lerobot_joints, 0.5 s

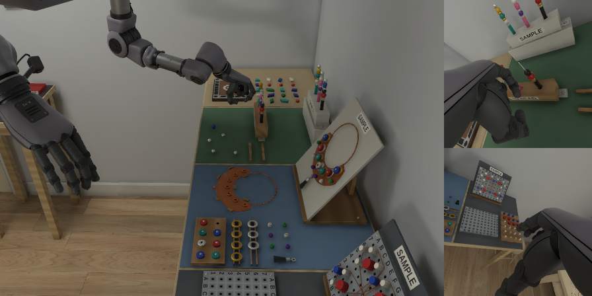R joints -17 71 133 39 -62 46, 430 -399 373, 0 0 -100, 100 0 0, 96, tips 15 -12 123, 26 105 124, 5 106 125, -16 106 122, -40 102 103. L joints -14 5 100 -31 -69 70, 363 391 126, 2 3 -100, -48 -87 -3, 11, tips 16 -28 108, 22 -64 109, 5 -43 74, -11 -40 66, -27 -38 59. Torso joints 783. Base. Camera 942 -742 777, -42 72 -55, 87 49 -1
{"right_j1.pos": -17.3, "right_j2.pos": 70.7, "right_j3.pos": 132.7, "right_j4.pos": 38.6, "right_j5.pos": -62.2, "right_j6.pos": 46.3, "right_grip.pos": 100, "right_thumb_x.pos": 15.0, "right_thumb_y.pos": -12.0, "right_thumb_z.pos": 123.1, "right_index_x.pos": 25.9, "right_index_y.pos": 105.4, "right_index_z.pos": 124.4, "right_middle_x.pos": 5.0, "right_middle_y.pos": 106.3, "right_middle_z.pos": 125.3, "right_ring_x.pos": -16.1, "right_ring_y.pos": 106.2, "right_ring_z.pos": 121.7, "right_little_x.pos": -39.7, "right_little_y.pos": 102.0, "right_little_z.pos": 103.2, "left_j1.pos": -13.9, "left_j2.pos": 5.0, "left_j3.pos": 99.8, "left_j4.pos": -31.4, "left_j5.pos": -69.3, "left_j6.pos": 70.1, "left_grip.pos": 11, "left_thumb_x.pos": 15.8, "left_thumb_y.pos": -27.9, "left_thumb_z.pos": 108.2, "left_index_x.pos": 22.5, "left_index_y.pos": -64.2, "left_index_z.pos": 109.4, "left_middle_x.pos": 5.0, "left_middle_y.pos": -43.4, "left_middle_z.pos": 73.8, "left_ring_x.pos": -11.3, "left_ring_y.pos": -40.1, "left_ring_z.pos": 65.9, "left_little_x.pos": -27.1, "left_little_y.pos": -37.9, "left_little_z.pos": 59.3, "t1.pos": 783.2, "forward.pos": 0.0, "left.pos": 0.0, "turn_left.pos": 0.0}

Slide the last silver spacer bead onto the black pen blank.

{"right_j1.pos": -17.3, "right_j2.pos": 70.6, "right_j3.pos": 132.7, "right_j4.pos": 38.5, "right_j5.pos": -62.2, "right_j6.pos": 46.2, "right_grip.pos": 100, "right_thumb_x.pos": 15.0, "right_thumb_y.pos": -12.0, "right_thumb_z.pos": 123.1, "right_index_x.pos": 25.9, "right_index_y.pos": 105.4, "right_index_z.pos": 124.4, "right_middle_x.pos": 5.0, "right_middle_y.pos": 106.3, "right_middle_z.pos": 125.3, "right_ring_x.pos": -16.1, "right_ring_y.pos": 106.2, "right_ring_z.pos": 121.8, "right_little_x.pos": -39.7, "right_little_y.pos": 102.0, "right_little_z.pos": 103.2, "left_j1.pos": -24.9, "left_j2.pos": 3.6, "left_j3.pos": 100.7, "left_j4.pos": -28.9, "left_j5.pos": -49.3, "left_j6.pos": 56.7, "left_grip.pos": 11, "left_thumb_x.pos": 15.7, "left_thumb_y.pos": -27.5, "left_thumb_z.pos": 107.8, "left_index_x.pos": 22.0, "left_index_y.pos": -64.3, "left_index_z.pos": 109.4, "left_middle_x.pos": 5.0, "left_middle_y.pos": -44.0, "left_middle_z.pos": 73.8, "left_ring_x.pos": -11.5, "left_ring_y.pos": -40.4, "left_ring_z.pos": 65.7, "left_little_x.pos": -27.1, "left_little_y.pos": -37.9, "left_little_z.pos": 59.4, "t1.pos": 783.2, "forward.pos": 0.0, "left.pos": 0.0, "turn_left.pos": 0.0}
